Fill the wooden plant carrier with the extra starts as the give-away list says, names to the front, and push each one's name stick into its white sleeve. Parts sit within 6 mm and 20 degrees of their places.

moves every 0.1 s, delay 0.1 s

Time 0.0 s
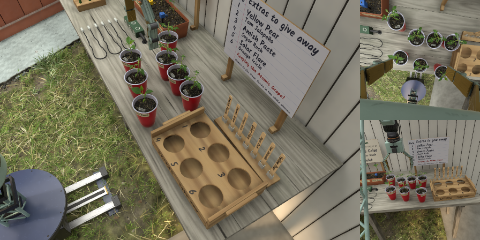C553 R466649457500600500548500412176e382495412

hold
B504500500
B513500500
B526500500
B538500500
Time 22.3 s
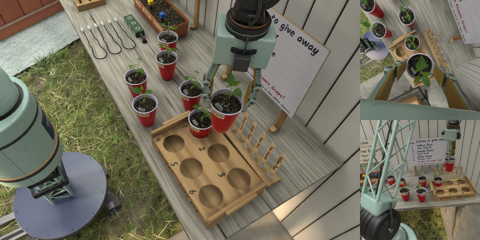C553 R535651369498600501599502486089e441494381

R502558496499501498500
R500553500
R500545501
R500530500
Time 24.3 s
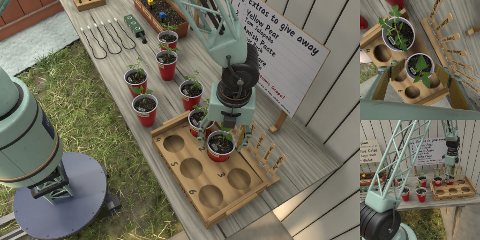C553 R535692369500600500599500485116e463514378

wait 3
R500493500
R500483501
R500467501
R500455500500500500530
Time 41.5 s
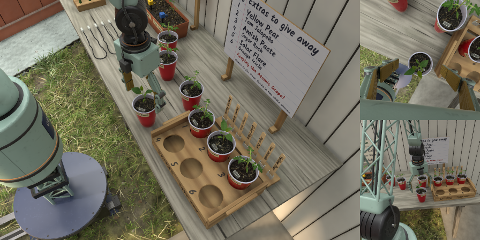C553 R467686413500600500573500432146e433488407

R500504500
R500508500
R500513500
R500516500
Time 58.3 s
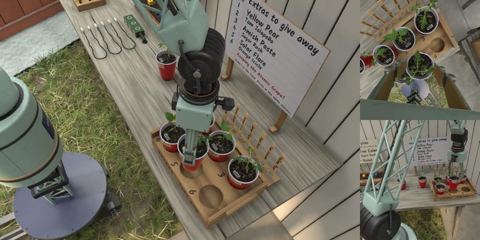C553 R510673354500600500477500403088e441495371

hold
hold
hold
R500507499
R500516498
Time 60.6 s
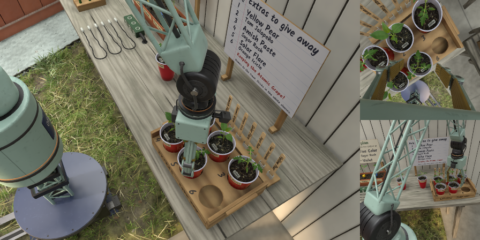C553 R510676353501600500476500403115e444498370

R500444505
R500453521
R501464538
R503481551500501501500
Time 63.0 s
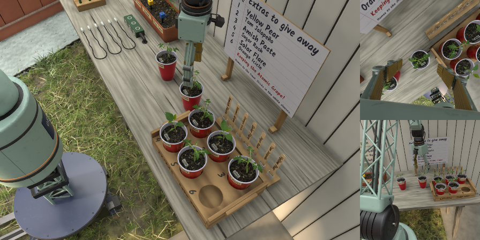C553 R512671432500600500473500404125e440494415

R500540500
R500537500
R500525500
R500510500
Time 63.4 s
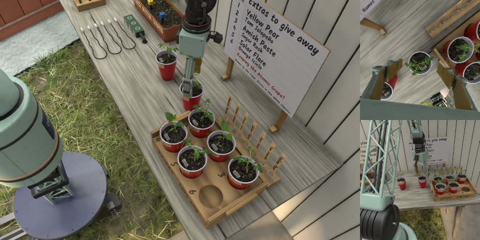C553 R512685432499600500473499404125e449502417

hold
hold
hold
hold
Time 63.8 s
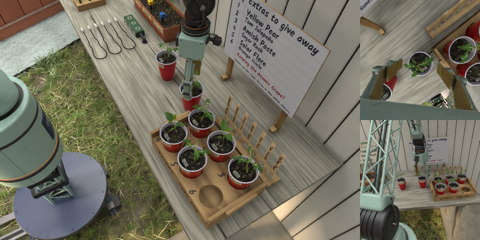C553 R512686432500600500473500404125e449502418

R500504500500500500490
R500509500
R500514500
R500516500
R499514500
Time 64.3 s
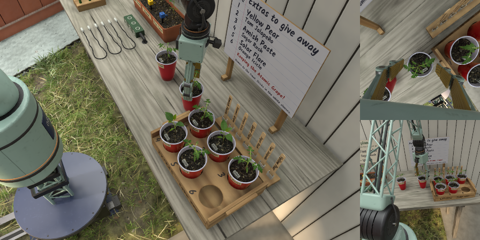C553 R512690432500600500473500404115e453505418

R500511500
R500505500
hold
hold
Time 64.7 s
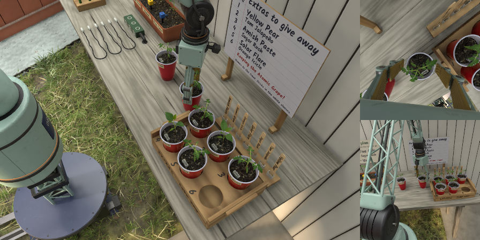C553 R512693432500600500473500404116e455507419

R500500500500501500468
hold
hold
hold
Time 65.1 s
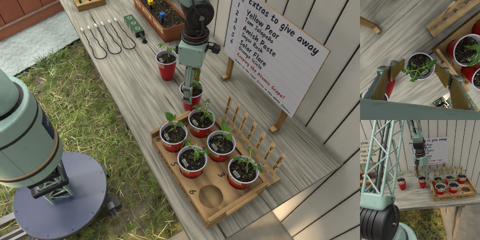C553 R512693432500600500472500404091e455507419

hold
hold
hold
R500500500500500500494
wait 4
R500492500
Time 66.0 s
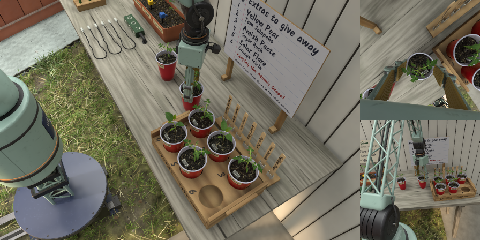C553 R512693432500600500472500404088e455507419

R500482500
R500466500
R500453500
R500443500
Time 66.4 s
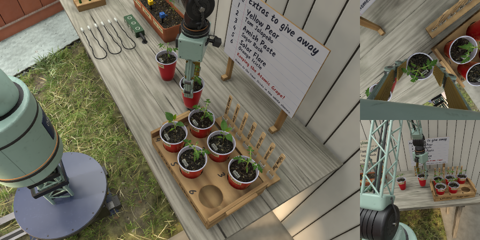C553 R512681432500600500472500404088e447499417

R500441500
R501441499
R501442496
R502444486500499500500
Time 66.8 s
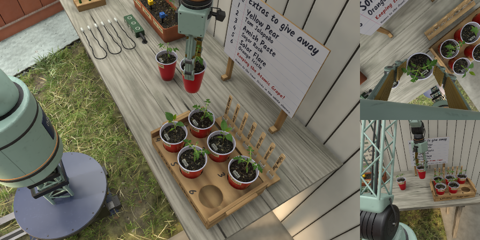C553 R512657431500600500472500404088e431488413

R504449476
R505458463
R506467454500500501500
R508479446
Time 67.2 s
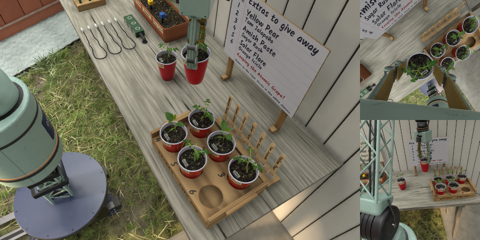C553 R514638415500600501473501404088e421481404

R508486443
R508491441
R507491441498499500500
R508491441
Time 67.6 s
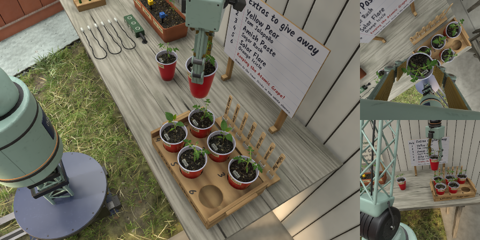C553 R517634391500600502474502403088e421481393

R508491441
R508491442
R508492441
R508494441
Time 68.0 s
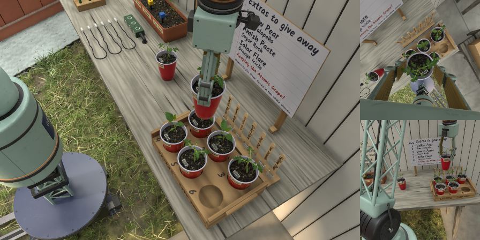C553 R520630367499600502474502403088e422481383

R508497441498499500500
R508503441
R508511443
R507524447
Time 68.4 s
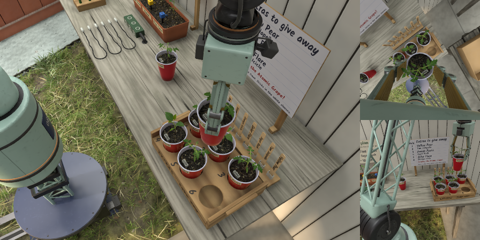C553 R523631346499600502475502403088e426485371

R506534454
R504545465498499499500
R503552475
R502557485
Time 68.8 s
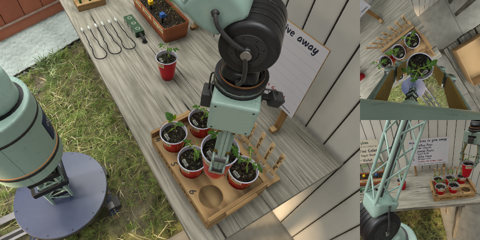C553 R525648331499600502476502403088e436493361

R501558492
R501552497
R500543500
R500529501
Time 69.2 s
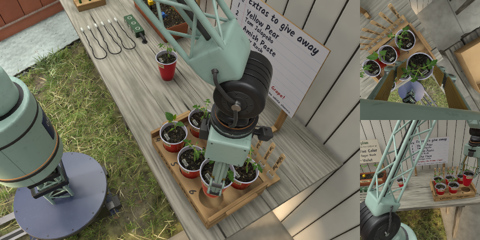C553 R525669329499600501476501403088e446502357

R500517501
R500506500
hold
hold
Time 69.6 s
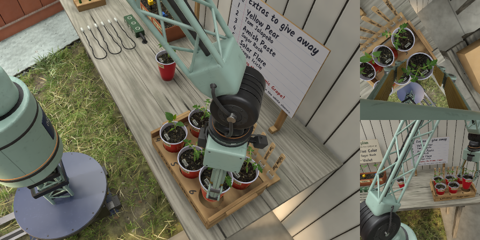C553 R525674329500600500476500403088e448504356

hold
R500507500
R500516499
R500530499
R500537500
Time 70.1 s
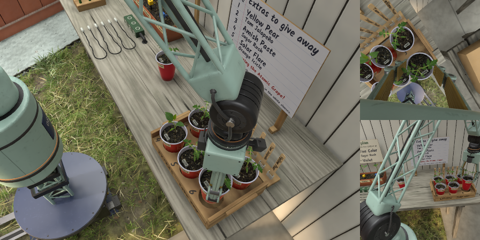C553 R525680328499600501476500403088e452508355

R500534500
R500524500
R499511500499500499500
R500506500499500499527
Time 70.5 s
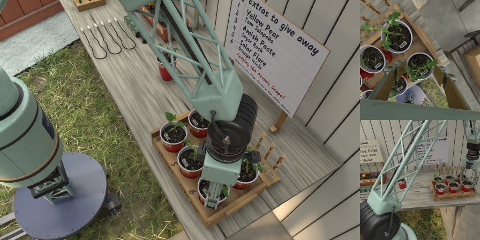C553 R525691328500600500476500403088e457514353

hold
hold
hold
hold
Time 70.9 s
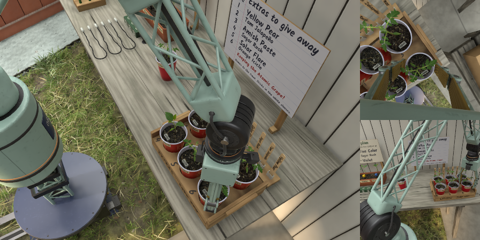C553 R525692328500600500476500403116e457514353

hold
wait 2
R500493500
R500483500
R499466500
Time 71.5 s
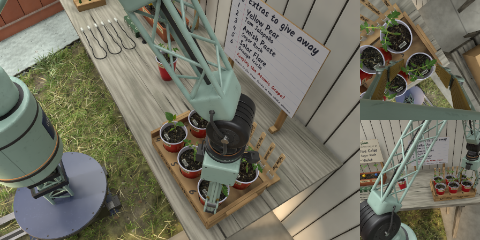C553 R525689328500600500476500403116e455512354

R500454500500500500460
R501445501501500501460
R505444502501501501460
R518451507500505501460
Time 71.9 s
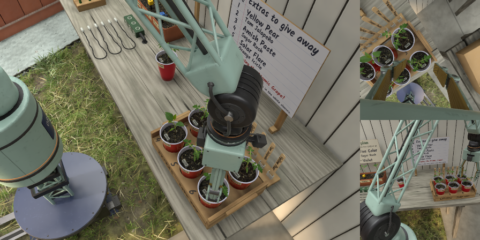C553 R526668329501600500476500403087e445501358

R532460513500509501460
R547477518500515501460
R553489520501520501468
R556496523501523500500
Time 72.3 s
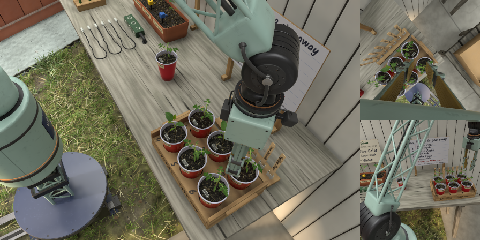C553 R542656335500600500457500410029e449503363

R556498522500523500500
R555500522500523499500
R556504522500524498500
R552514521500523498500
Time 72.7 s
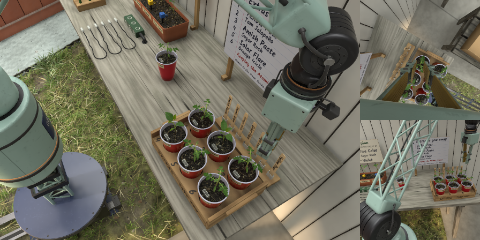C553 R564655344498600500430498429026e464516367

R546525519500522498500
R532536513500518498500
R519538507500513497500
R508529503500507497500
